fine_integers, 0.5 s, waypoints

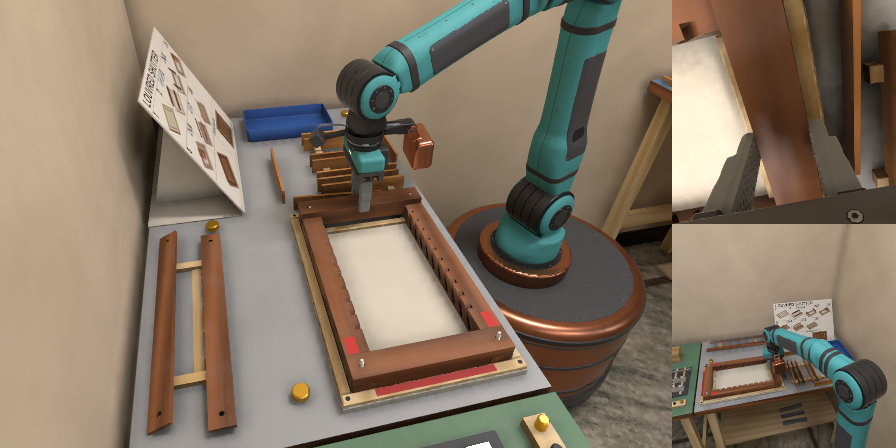R 616 212 61, 0 0 -100, 8 -100 0, 39. Camera 794 966 607, -13 -77 -62, -99 16 2
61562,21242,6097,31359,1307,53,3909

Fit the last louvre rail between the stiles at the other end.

61428,21315,4946,31356,1305,78,78
